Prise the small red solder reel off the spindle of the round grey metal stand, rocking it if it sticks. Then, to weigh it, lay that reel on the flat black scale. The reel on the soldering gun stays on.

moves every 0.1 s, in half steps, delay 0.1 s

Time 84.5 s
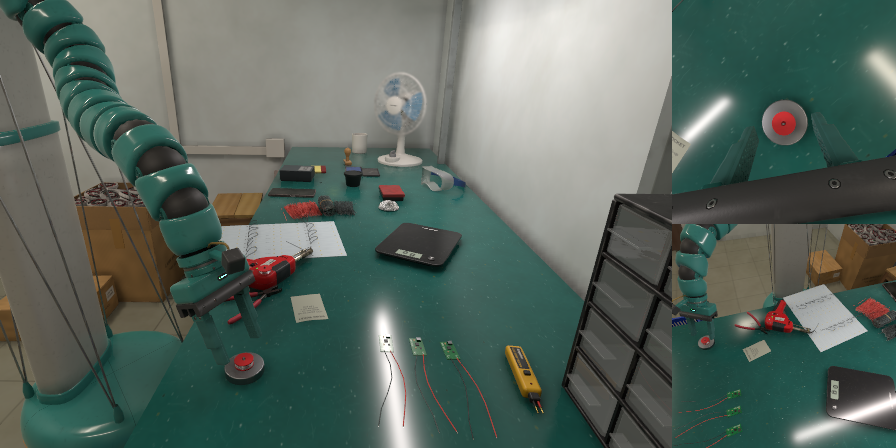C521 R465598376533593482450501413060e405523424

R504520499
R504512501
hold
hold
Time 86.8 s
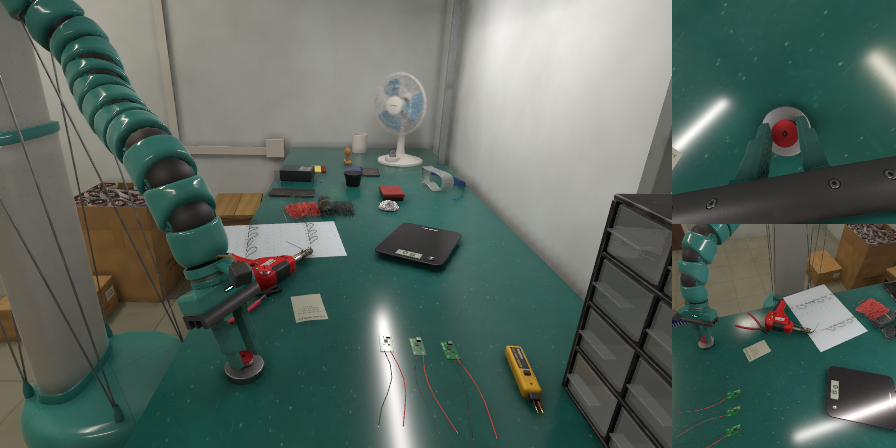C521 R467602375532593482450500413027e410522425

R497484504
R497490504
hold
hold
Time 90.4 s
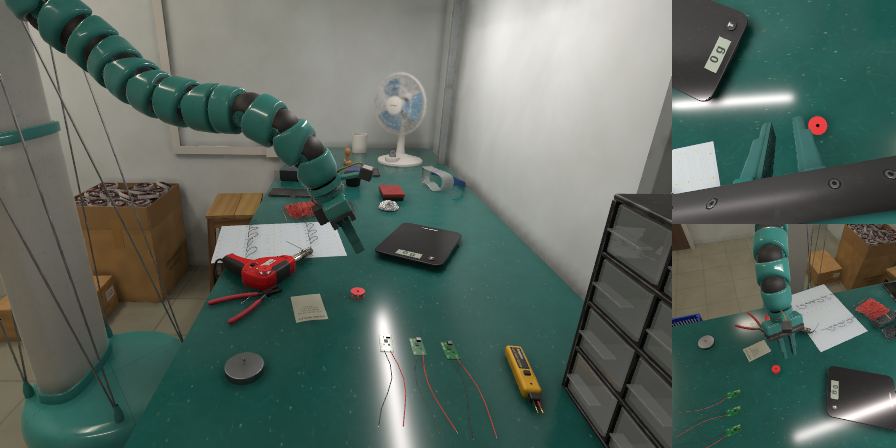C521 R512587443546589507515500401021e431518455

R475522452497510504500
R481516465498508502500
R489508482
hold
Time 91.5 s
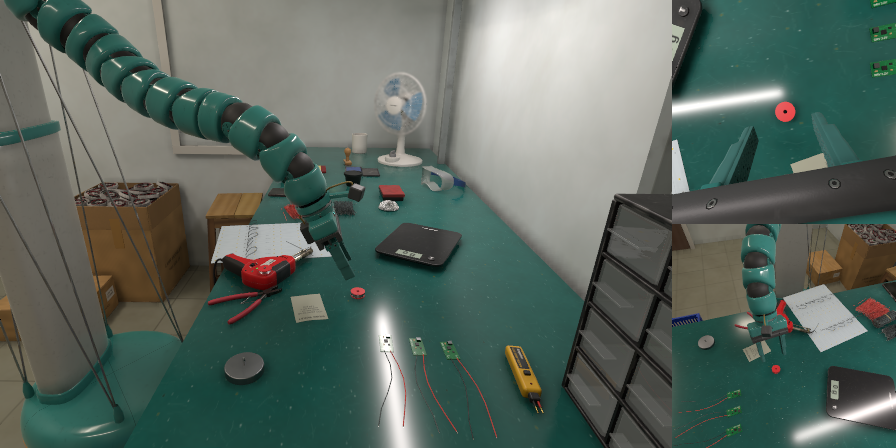C521 R507593431544590503507500400061e429519451

Re501512496
R500496502e501514496
Re499516496
Re499516496
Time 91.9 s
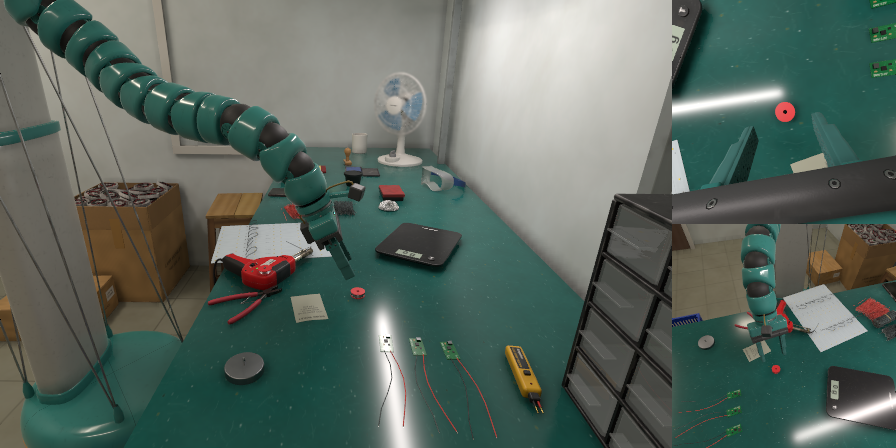C521 R507593431544590503506500400061e428521450

Re499518496
Re499520496
Re499522494
Re499522492
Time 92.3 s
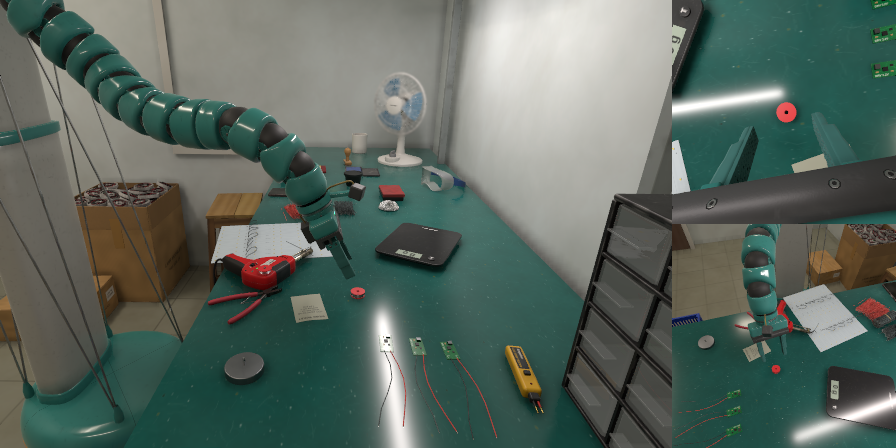C521 R507593431544590503507500400061e427526449

R498496502e501522494
Re501522492
Re501522492
Re503520492
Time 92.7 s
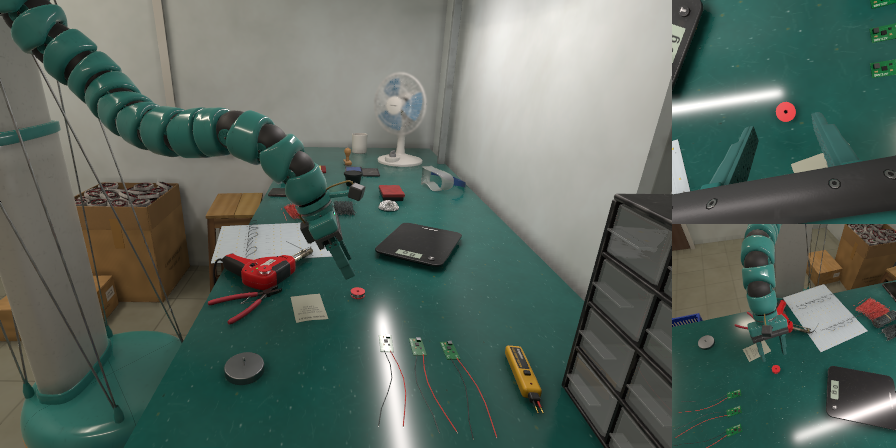C521 R507593431544590503507500400061e425531448

Re505520495
Re505522495
Re505524493
R498498500e505524493
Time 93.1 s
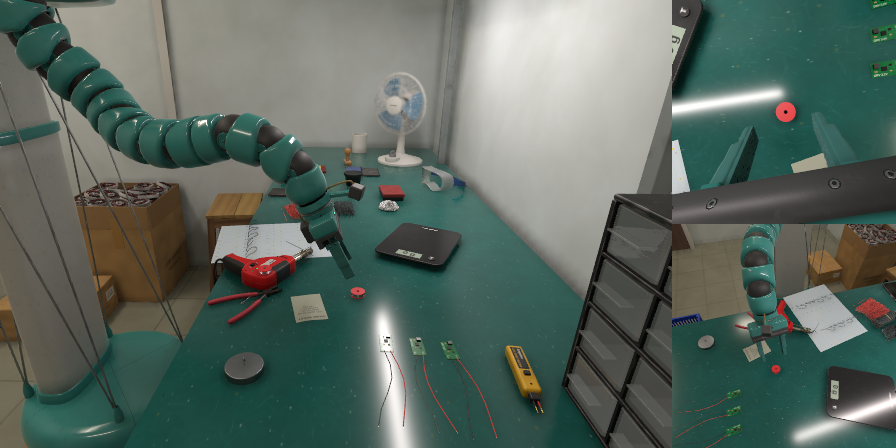C521 R507592431544590503507500400061e425536446

Re505522493
Re507518495
Re507518495
Re507518497
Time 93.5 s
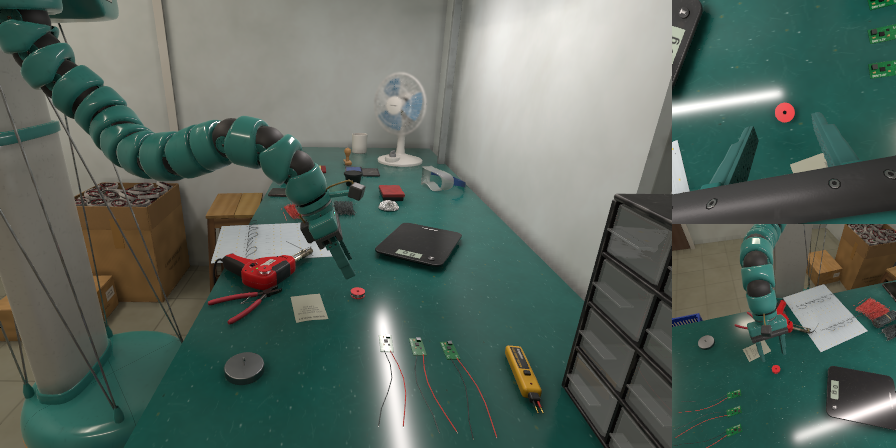C521 R507592431544590502506499400061e425540445

Re507520495
Re509520495
Re509520495
Re509518497
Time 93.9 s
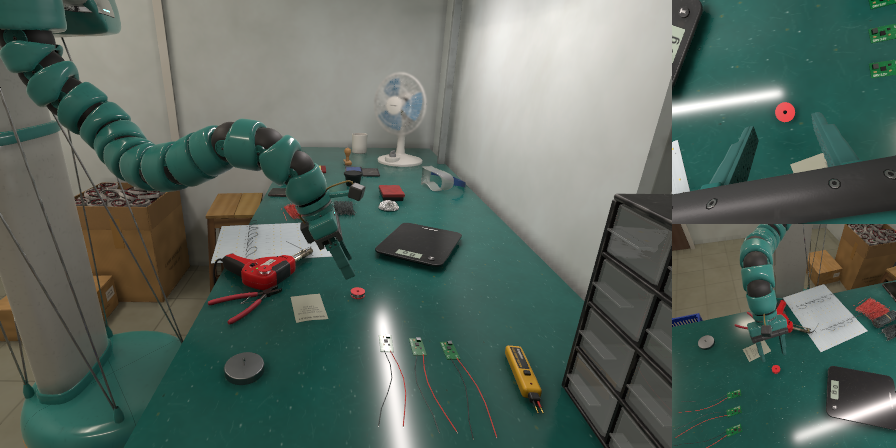C521 R507592431544590503506500400061e425545444

Re509516497
Re508514499
R500498502e510516499
Re510518499
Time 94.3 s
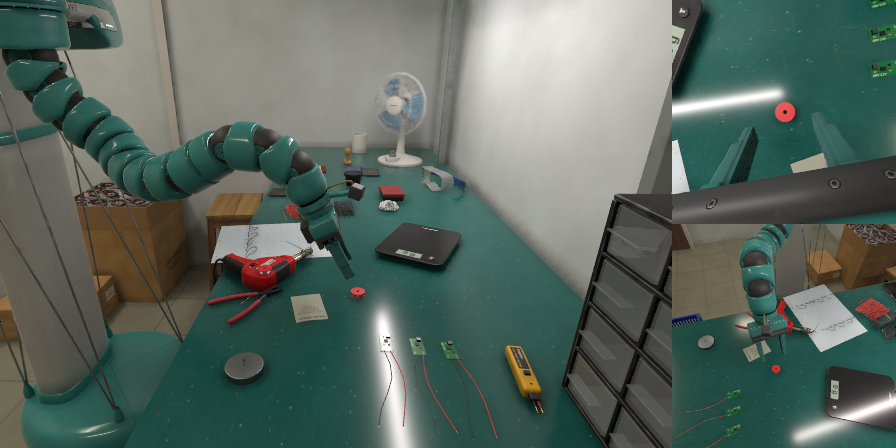C521 R507592431544590503507500400061e426548443

Re510516499
Re510514499
Re508512499
Re508510501
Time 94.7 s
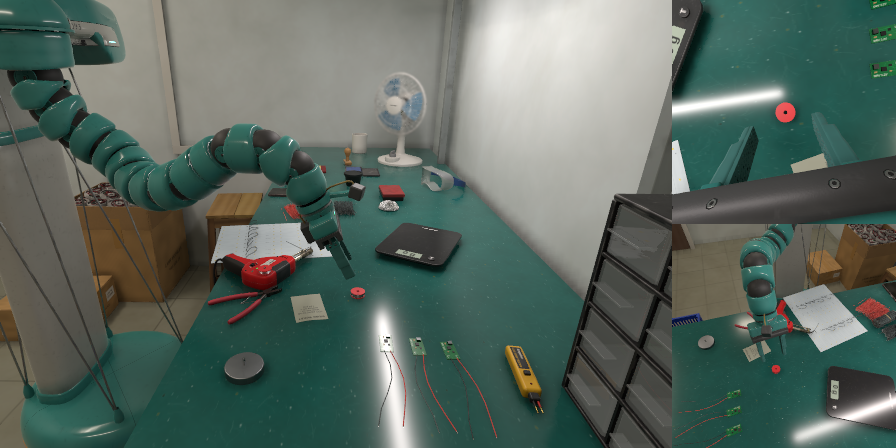C521 R507592431544590503507500400061e428552443

Re508510501
Re508508501
Re508506501
hold
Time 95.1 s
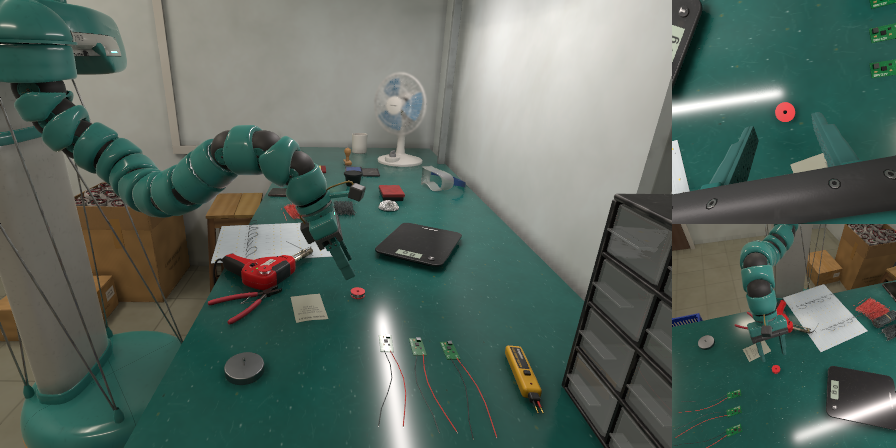C521 R507593431544590503507500400061e428554443

R500500502e506506501
Re504506501
R498500502
hold
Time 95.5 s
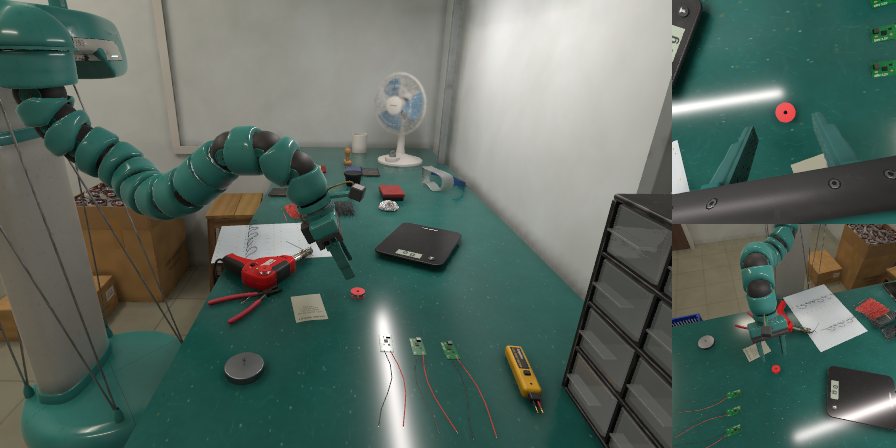C521 R507593431544590503507500400061e429555443

hold
hold
R504514501500500500497
R512532502500500500489
R516544502
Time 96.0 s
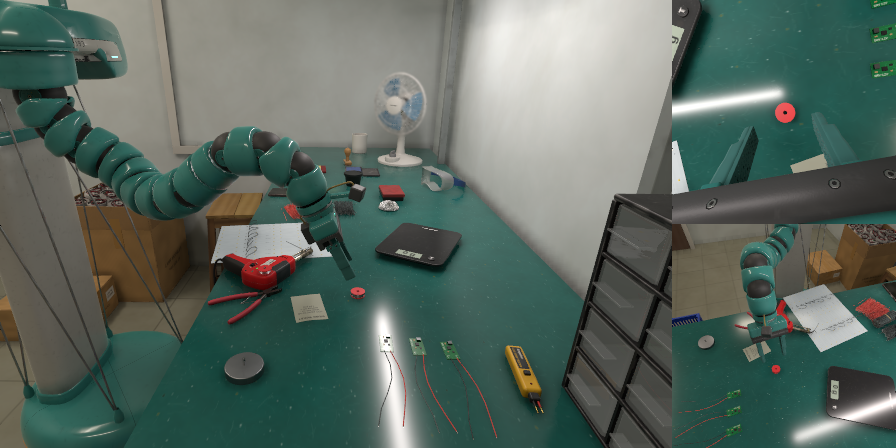C521 R507594431544590503507500400061e429556443

R518546503500500502495
R516538504
R514528504
R506520499
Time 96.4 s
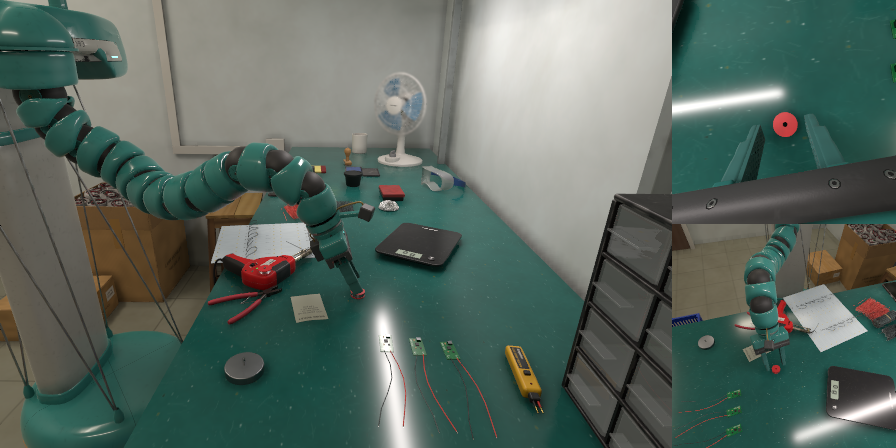C521 R512603431543590503507501400046e433559446

R504512503
R502506502
hold
hold
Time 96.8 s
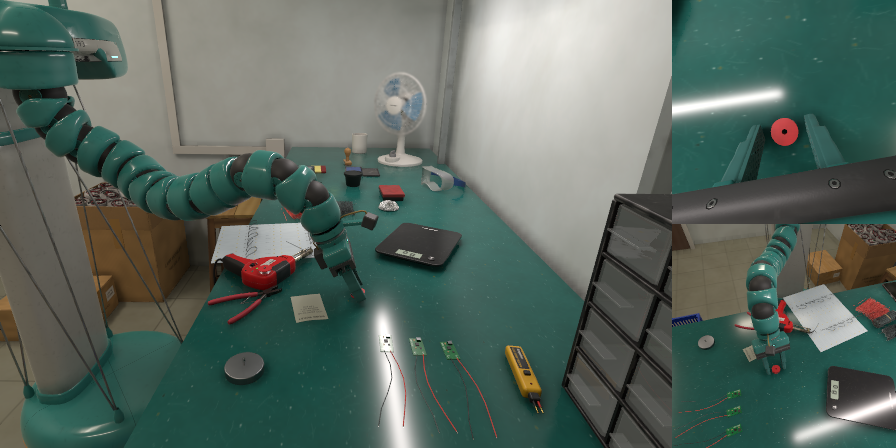C521 R513607431543590503507500400046e434560447

hold
R500496502500500498460
R500498502500500500460
R498498502500500500460
hold
R498498502500500500460
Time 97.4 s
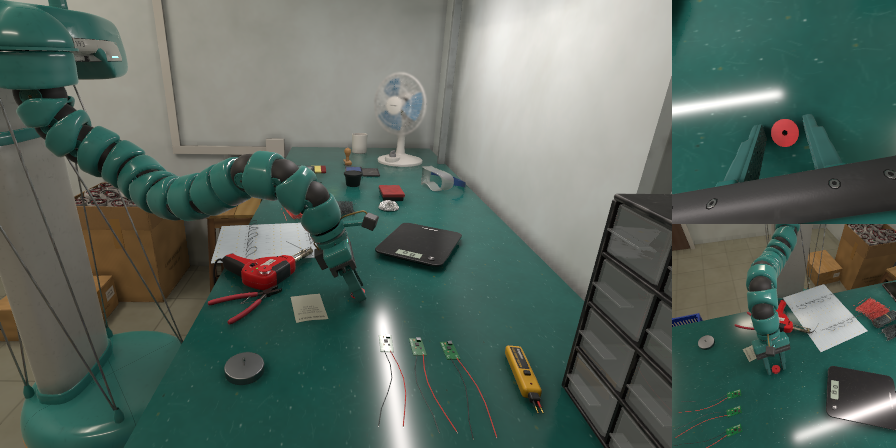C521 R513607431543590503507500400031e434560447

R498498502500500500490
R498494502500500500490
R500488502500500500490
R500480502
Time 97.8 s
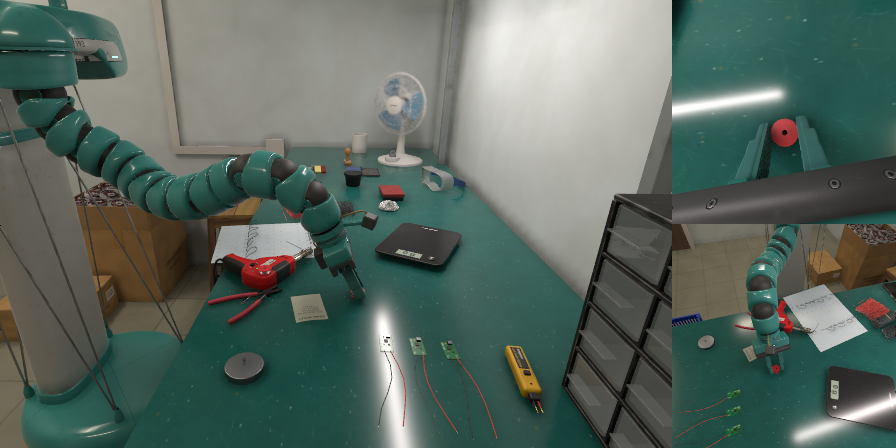C521 R513606431543590503507500400027e434560447

R498472502
R498472502
hold
hold
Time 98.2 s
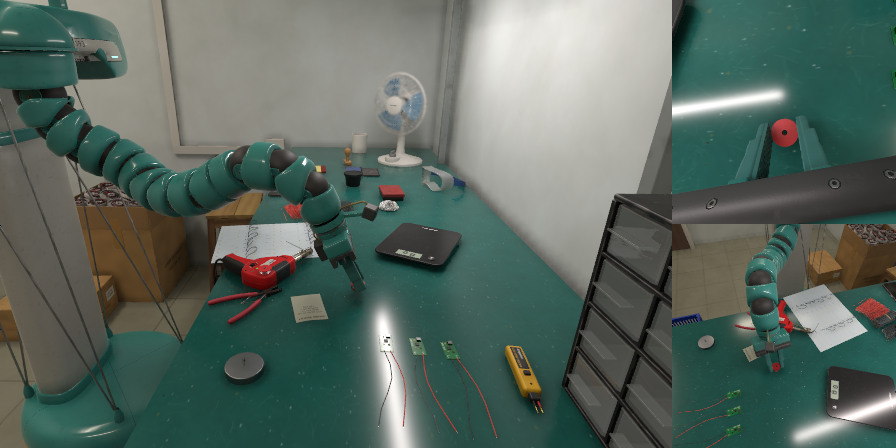C521 R513602431543590503507500400027e434557447

hold
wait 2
R499480504
R503462509
R510444526498498498500
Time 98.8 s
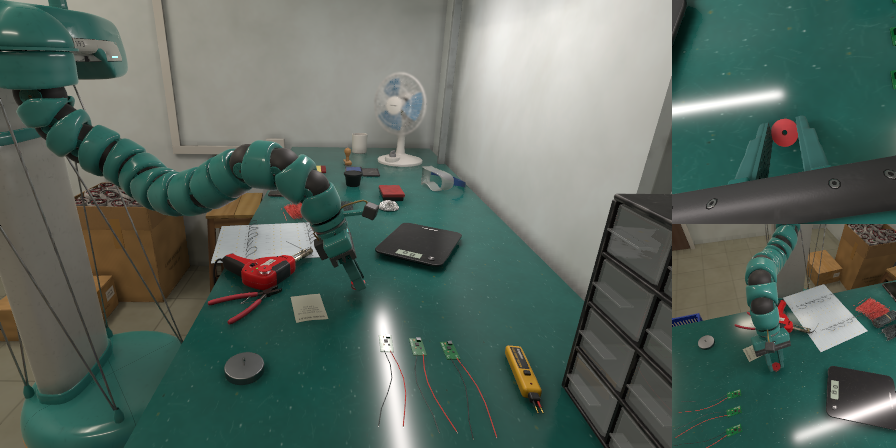C521 R513601431543590503507500400027e435556447

R520436545499494496500
R530440569501492496500
R537452588501492496500
R544466600501492496500
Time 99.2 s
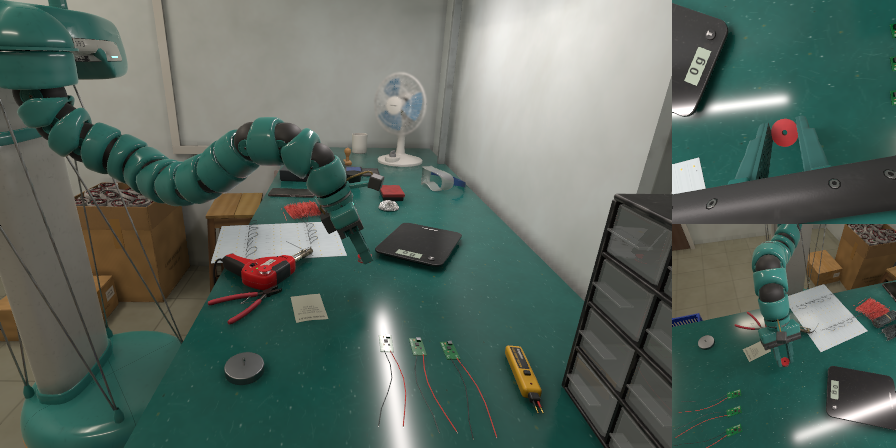C521 R516590438545589504509500400027e438549452

R545478602501492496500
R545490604501492496500
R545498604499492494500
R547508604499492494500
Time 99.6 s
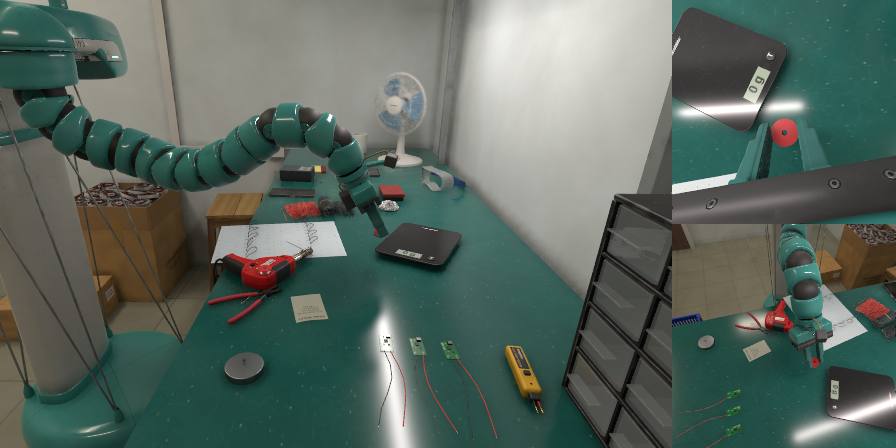C521 R527584461547588508516500401027e445545467

R544520602501492494500
R539532589501492494500
R532540573501494494500
R523536550499496494500
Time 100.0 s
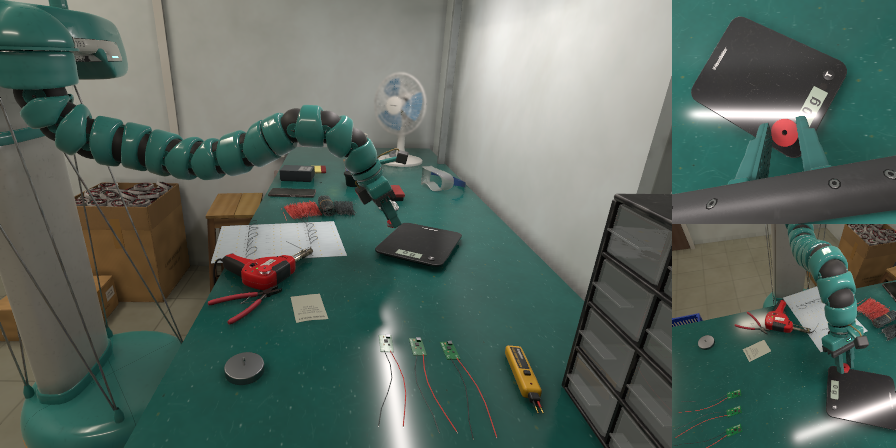C521 R536587480549587511521500402027e451544481

R510532530
R504518511
R499506504
hold
